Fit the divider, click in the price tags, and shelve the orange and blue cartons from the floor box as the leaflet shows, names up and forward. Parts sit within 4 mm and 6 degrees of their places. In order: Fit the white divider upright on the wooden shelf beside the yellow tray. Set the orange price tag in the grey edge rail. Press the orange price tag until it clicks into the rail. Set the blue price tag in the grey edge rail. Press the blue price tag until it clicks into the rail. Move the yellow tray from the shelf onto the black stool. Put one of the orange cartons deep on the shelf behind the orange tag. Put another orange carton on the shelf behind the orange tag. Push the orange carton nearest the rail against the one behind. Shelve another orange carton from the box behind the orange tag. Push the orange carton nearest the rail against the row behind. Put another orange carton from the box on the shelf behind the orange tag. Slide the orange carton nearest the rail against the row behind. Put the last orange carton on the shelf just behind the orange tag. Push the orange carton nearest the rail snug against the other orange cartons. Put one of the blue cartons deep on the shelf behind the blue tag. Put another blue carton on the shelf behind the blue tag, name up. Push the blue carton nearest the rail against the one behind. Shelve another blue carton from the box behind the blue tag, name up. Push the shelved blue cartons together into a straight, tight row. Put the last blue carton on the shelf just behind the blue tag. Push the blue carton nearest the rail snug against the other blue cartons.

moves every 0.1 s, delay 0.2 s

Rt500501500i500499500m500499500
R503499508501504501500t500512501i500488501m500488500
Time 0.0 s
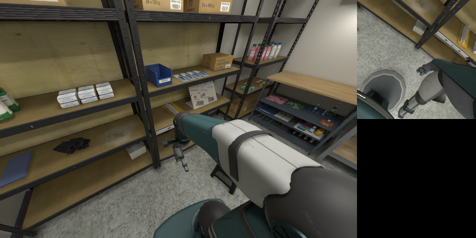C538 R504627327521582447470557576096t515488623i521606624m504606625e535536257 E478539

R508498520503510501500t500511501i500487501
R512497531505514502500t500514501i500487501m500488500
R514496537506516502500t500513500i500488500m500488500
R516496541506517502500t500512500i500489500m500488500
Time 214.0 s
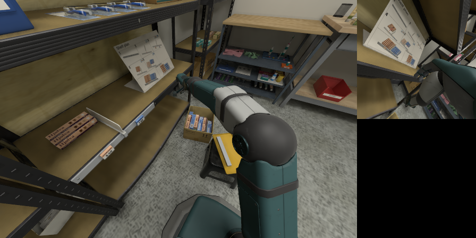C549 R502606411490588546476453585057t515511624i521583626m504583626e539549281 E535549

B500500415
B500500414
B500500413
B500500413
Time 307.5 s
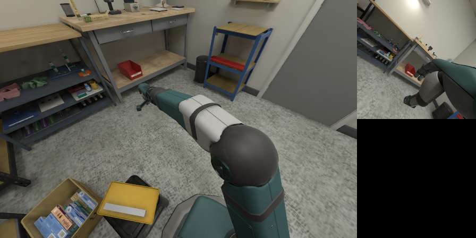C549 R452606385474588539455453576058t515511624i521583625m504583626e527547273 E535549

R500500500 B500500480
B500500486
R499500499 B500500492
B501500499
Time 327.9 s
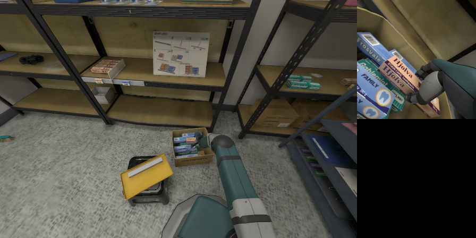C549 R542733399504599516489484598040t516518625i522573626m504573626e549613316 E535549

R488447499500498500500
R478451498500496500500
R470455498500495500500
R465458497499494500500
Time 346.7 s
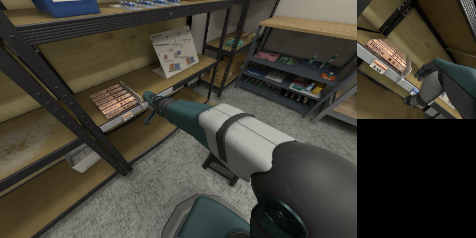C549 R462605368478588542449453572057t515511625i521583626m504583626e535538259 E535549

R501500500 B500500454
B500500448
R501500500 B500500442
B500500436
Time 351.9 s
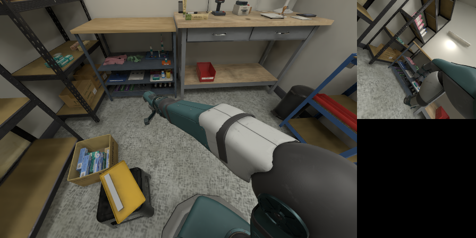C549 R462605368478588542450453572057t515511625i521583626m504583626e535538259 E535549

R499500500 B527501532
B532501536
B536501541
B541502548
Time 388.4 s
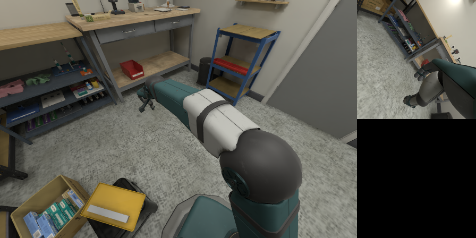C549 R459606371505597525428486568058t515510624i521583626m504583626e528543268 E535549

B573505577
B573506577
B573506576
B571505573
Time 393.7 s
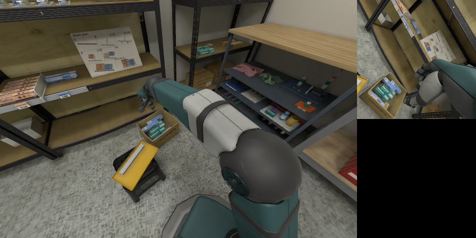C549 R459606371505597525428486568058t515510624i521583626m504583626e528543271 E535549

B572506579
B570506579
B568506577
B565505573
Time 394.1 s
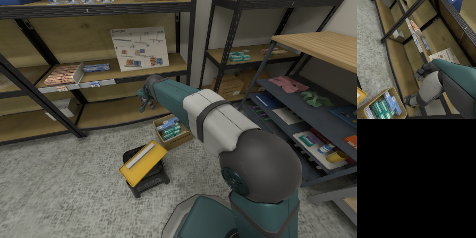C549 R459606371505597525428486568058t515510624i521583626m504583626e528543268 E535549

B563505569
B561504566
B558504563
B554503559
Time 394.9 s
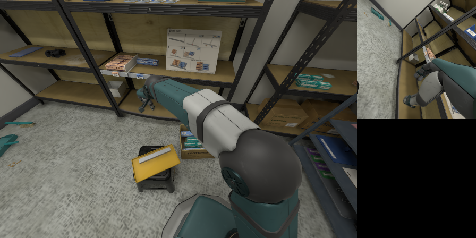C549 R459606371505597525428486568058t515510624i521583626m504583626e528543270 E535549

B534501535
R500499500 B529501529
B525501524
B520500519
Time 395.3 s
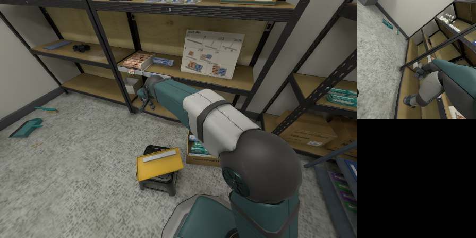C549 R460606371505597525428486568058t515510624i521583626m504583626e528543268 E535549

R500500500 B515500514
R501500500 B510500510
hold
hold
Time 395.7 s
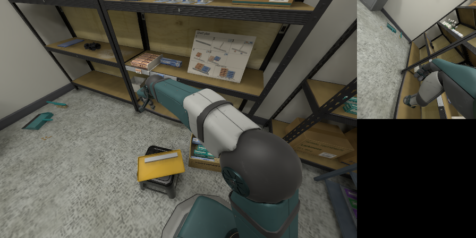C549 R460606371505597525428486568058t515510624i521583626m504583626e528543268 E535549

hold
hold
hold
hold
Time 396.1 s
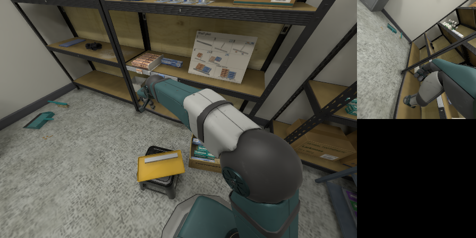C549 R460606371505597525428486568058t515510624i521583626m504583626e528543268 E535549

hold
hold
hold
R509511504499503501500
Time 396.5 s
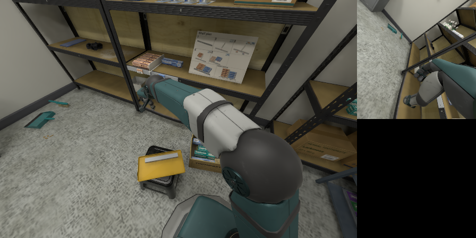C549 R460606371505597525428486568058t515510624i521583626m504583626e528543268 E535549

R518523508499505502500
R526533512499507502500
R530537514498509502500
R532540515498509503500
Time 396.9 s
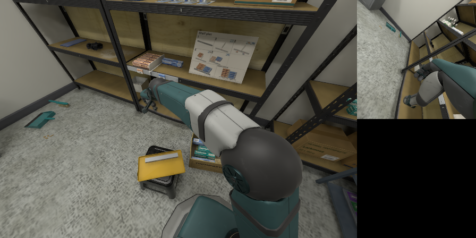C549 R465612373505597524432486572058t515510624i521583626m504583626e529544270 E535549

R532541515499509503500
R533540515499509503500
R533540515498509503500
R533539515498510503500
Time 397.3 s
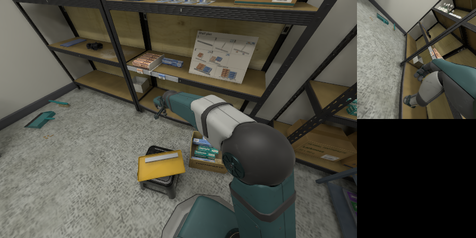C549 R478629380503598521443485581058t515510624i521583626m504583626e531547276 E535549

R533540515499509503500
R533541514499509503500
R533541513499509503500
R534540513499509503500
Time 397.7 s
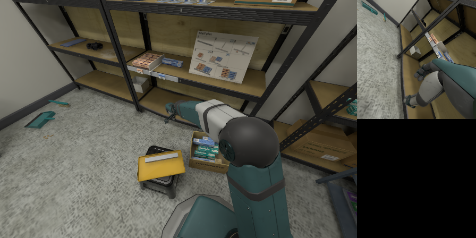C549 R493649386502598518457485589058t515510624i521583626m504583626e533552284 E535549

R534539512499509503500
R534539511499509503500
R534540510500510503500
R535540509500510503500
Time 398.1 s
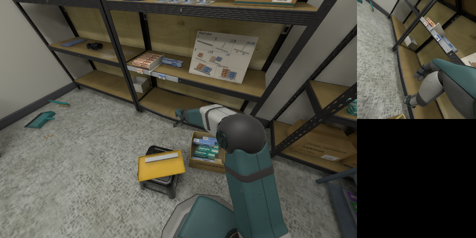C549 R505664391500599516469485594058t515510624i521583626m504583626e536560293 E535549

R535540507499509503500
R535540506499509503500
R536540505500509503500
R536540505500509503500
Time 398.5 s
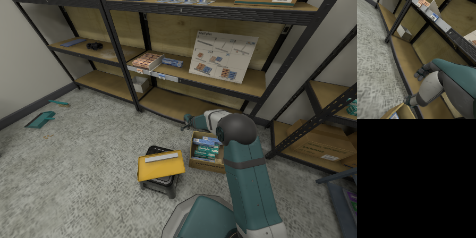C549 R521684394497599515485485598058t515510624i521583626m504583626e540570301 E535549

R536539505500510503500
R536540504500510503500
R536540503500509503500
R535540504500509503500
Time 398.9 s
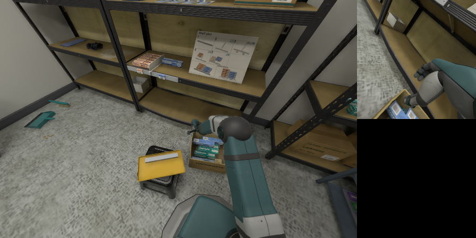C549 R534699396494599515498485599058t515510624i521583626m504583626e547582309 E535549

R536539504500509503500
R536540504500509503500
R534538503500509503500
R529533502501508503500
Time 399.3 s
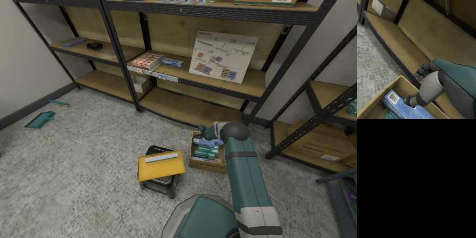C549 R551718398492598515514486598058t515510624i521583626m504583626e554597314 E535549

R524525502501506502500
R514514501
R506504500500501500500
hold
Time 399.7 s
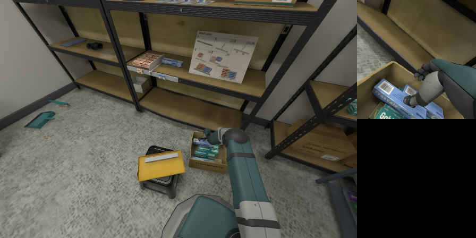C549 R560729399490598516523486596058t515510624i521583626m504583626e559607315 E535549

hold
R500500500
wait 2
R511507494501504502500
R523515487501507503500
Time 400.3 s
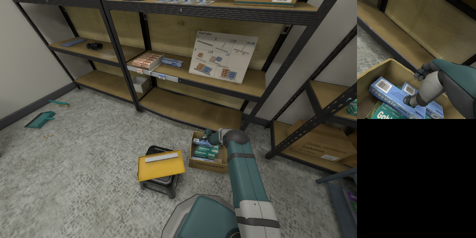C549 R561729399490598517523486596058t515510624i521583626m504583626e559607315 E535549

R531521482501509504500
R535523480501511504500
R536524480502512505500
R536525480502511504500
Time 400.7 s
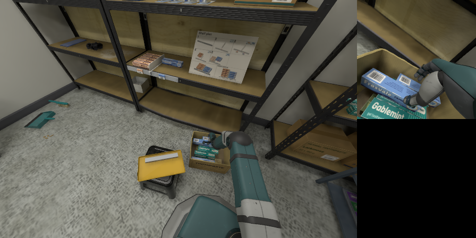C549 R572737392487597520536486592058t515510624i521583626m504583626e566612315 E535549

R530525483502509503500
R522524488501507502500
R512524494
R504523498
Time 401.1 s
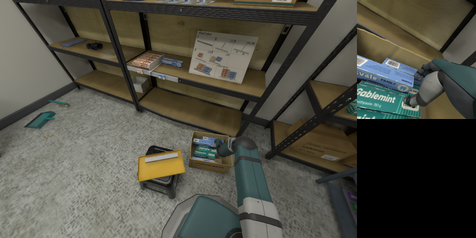C549 R585749385485596524550486585058t515510624i521583626m504583626e573621313 E535549

R495516500500499500500
R488507502501498500500
R485501502501497500500
R486499500500497500500
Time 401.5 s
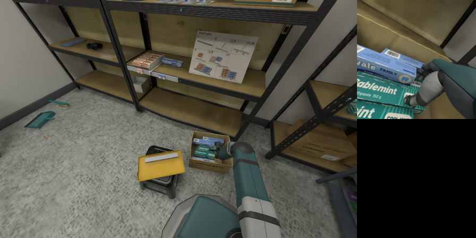C549 R583755385485596524549486586058t515510624i521584626m504583626e572628313 E535549

R489497496i502498500
R491496491i502496500
R492497487i504495500
R491498484i504494500
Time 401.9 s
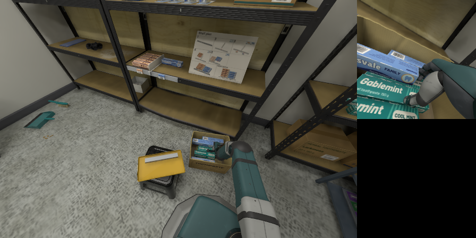C549 R580754383484596524548486587059t515510624i518587625m504583626e571626313 E535549

R491501482i505493500
R490502482i504493500
R489503482i504493500
R489503484i504493500
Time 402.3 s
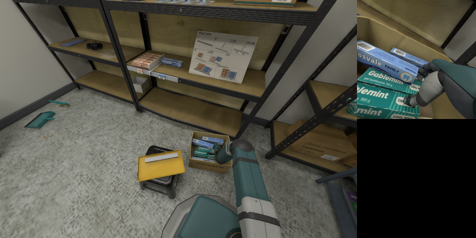C549 R578754375484596524548486587058t515510624i520585625m504583626e571623314 E535549

R495503489
R501502495499500500500i504494500
R506501498500501500500i502497500
R507497499500502500500
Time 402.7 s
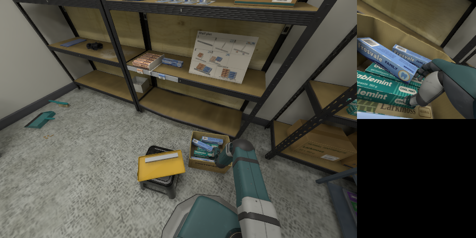C549 R578755371484596524548486587056t515510624i523579625m504583626e571623314 E535549

R506487499i499503501
R503475500i498504501
R494472506501500501500i498504500
R485476514502500503500
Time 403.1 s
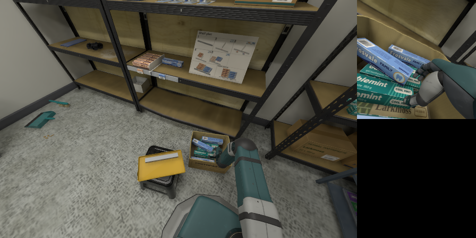C549 R580748371485596525550486586057t515511624i523582626m504583626e573618314 E535549

R476482523503499505500
R469486529503499506500i499501500
R467489531503499506500
R468490531504499506500
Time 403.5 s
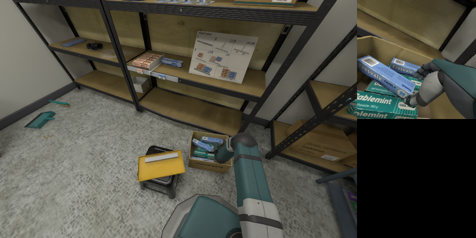C549 R571741379478594528550486586057t515511624i522583625m504583626e567612315 E535549

R472491526503499505500
R478493519502500504500
R488496511502500503500
R495499503
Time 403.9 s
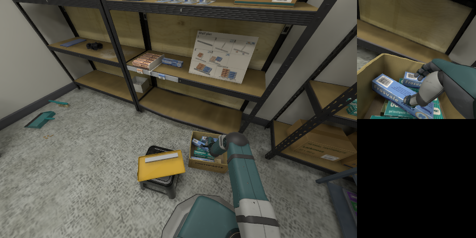C549 R559737391471590531550486586058t515511624i521584625m504583626e560613316 E535549

hold
hold
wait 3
R498510500496501502500t500502500i500499500m500499500
R497520500493502504500t500507500i500496500m500498500
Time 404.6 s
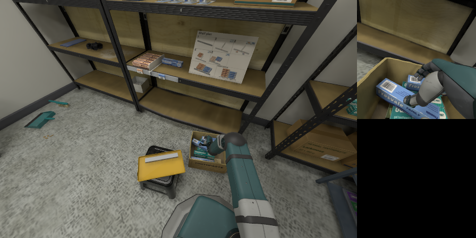C549 R558737391470590532550486585058t515511624i521584625m504583626e559613316 E535549

R497522499494502504500t500502500i500499500m500499500
R498518499496502503500t500507500i500496500m500497500
R499516500t500501500i500498500m500499500
R500515500t500506499i500495499m500497499
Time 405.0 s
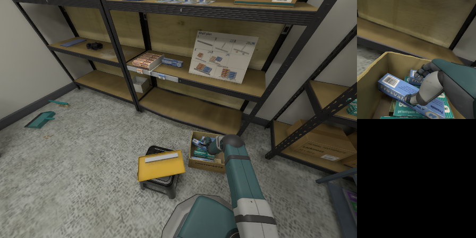C549 R556745391467591526553496585051t516515625i521581625m504581626e558620316 E535549

R501514500t499498500i500499500m500499500
R501513500
R500508500
Rt500498500i500501500
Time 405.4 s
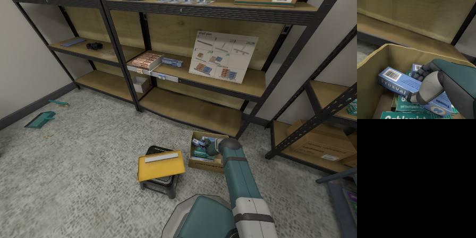C549 R556751391466591525553496584046t515517624i521578625m504579625e558626315 E535549

hold
Rt500505500i500495500m500495500
hold
Rt500505500m500494500
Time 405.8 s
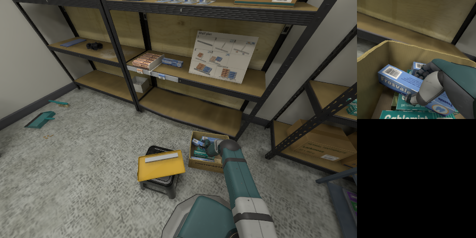C549 R556752391466591525553496584048t515515624i521578625m504579626e558627315 E535549

Rt500504500i500495500m500494500
Rt500504500i500495500m500494500
Rt500499500i500495500m500499500
Rt500503499i500498499m500499499
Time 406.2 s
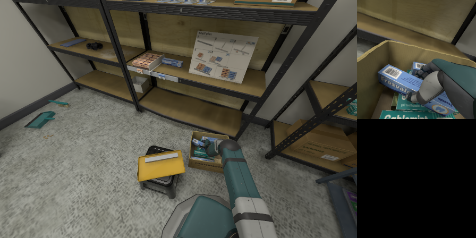C549 R556752391466591525553496584037t515520625i521572626m504572626e558627315 E535549

Rt501509498i500496499m500498499
Rt501515497i500494498m500496498
Ri500493499
Ri500492499m500495499
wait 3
R502500500498496496500
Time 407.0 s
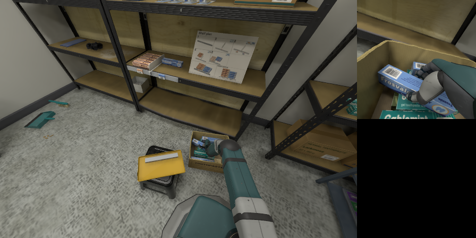C549 R556752391466591525553496584035t515521624i521571625m504571625e558627315 E535549

R503499499496493493500
R504499499495492492500
R504499499495492492500
R504498499496491492500
